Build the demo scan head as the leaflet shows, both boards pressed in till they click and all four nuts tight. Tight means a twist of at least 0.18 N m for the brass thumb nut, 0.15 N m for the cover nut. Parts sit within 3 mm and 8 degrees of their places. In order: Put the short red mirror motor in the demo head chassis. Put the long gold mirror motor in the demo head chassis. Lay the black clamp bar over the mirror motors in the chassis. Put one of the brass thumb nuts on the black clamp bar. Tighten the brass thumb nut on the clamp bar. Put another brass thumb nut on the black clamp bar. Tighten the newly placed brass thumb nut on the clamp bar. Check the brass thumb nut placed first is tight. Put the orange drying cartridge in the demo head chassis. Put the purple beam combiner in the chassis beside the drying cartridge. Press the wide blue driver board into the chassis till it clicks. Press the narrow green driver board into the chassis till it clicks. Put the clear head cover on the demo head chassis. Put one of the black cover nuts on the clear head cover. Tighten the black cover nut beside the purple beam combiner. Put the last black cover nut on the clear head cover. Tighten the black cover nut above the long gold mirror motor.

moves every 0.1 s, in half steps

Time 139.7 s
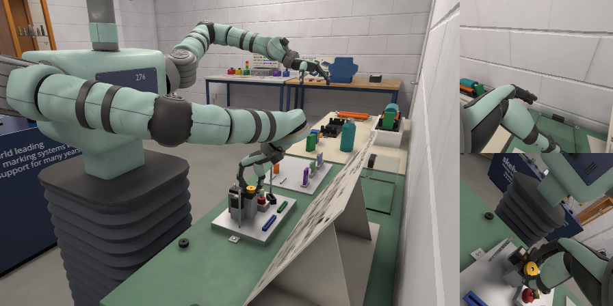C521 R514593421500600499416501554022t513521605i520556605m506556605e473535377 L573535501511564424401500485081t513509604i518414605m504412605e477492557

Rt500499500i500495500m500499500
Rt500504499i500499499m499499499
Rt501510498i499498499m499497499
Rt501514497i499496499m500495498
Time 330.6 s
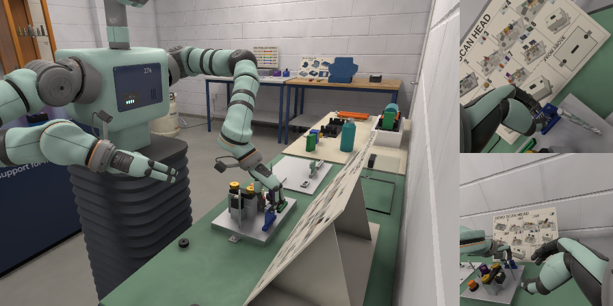C521 R466567390554557562575501434036t513515604i520563605m506563605e351544373 L524602410504600503415502552008t513472604i518452605m503451605e511518485

L499498503
L499500503t503480492i499514494m501508496
L499502503t505468483i499522489m501512494
L500504504t506462477i499526485m501514493
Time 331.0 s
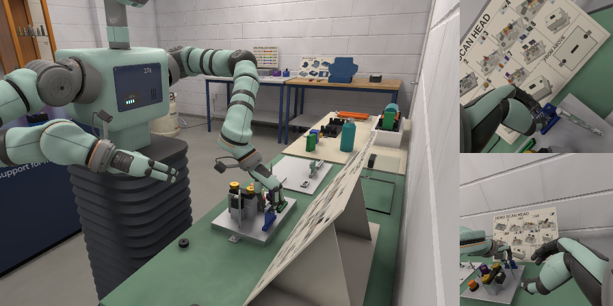C521 R466567390554557562575501434036t513515604i520563605m506563605e351544373 L524602410504600502415502552006t513471604i517452605m504452605e511519485

L500506504
L501510504
L501512502m496512494
L499516503m496512494
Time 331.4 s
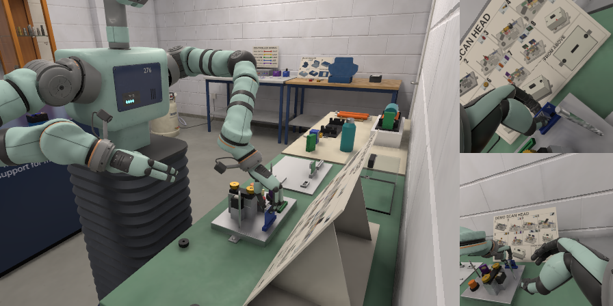C521 R465567390554557562575500434036t513515604i520563605m506563605e351544373 L524602410504600502415503552006t514470603i517453605m507452605e511519485

L501518504
L501518504t506463477i499526485m501514492
L502518506
L502516506
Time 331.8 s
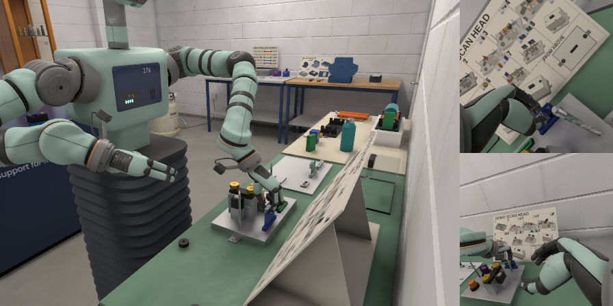C521 R465567390554557562575500434036t513515604i520563605m506563605e351544373 L524603410505600502415503552005t513470603i517453605m503452605e511520485

L501510504
L501502504
L501494504
L501490504
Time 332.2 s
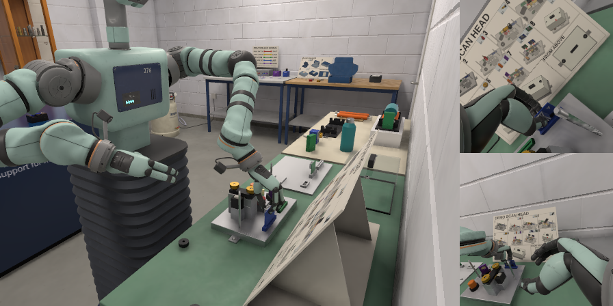C521 R466567390554557562575501434036t513515604i520563605m506563605e351544373 L524602410504600502415502552006t513470604i518453605m503452605e511519485

L501488504
hold
hold
hold
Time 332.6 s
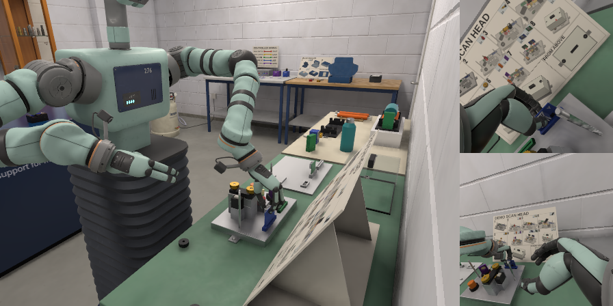C521 R466567390554557562575501434036t513515604i520563605m506563605e351544373 L524602410504600503415502552006t513471604i518453605m503452605e511518485

hold
L501492504t504468483i499521489m501511494
L501496504t501487496i499508497m500505498
Lt500501500i500499500m499500500
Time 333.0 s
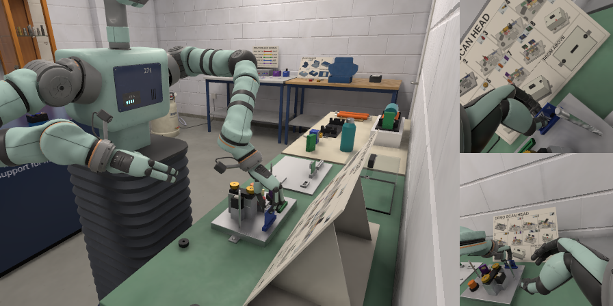C521 R466567390554557562575501434036t513515604i520563605m506563605e351544373 L524602410504600502415502552007t513471604i517452605m504452605e511518485

Lt500501500m499499500
Lt500501500i501498500m500498500
Lt500501500i500498500m500498500
Lt500504500i500495500m500495500
